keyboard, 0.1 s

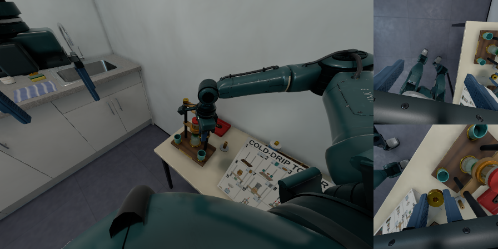R 67 409 344, 0 100 0, -16 0 99, 27. L -258 152 212, 0 100 0, 79 0 61, 110. Base. Head -18 45. Camera 666, 0 71 71, 100 0 0

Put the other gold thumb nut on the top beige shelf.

R> d1 r4 w1 q4 x27
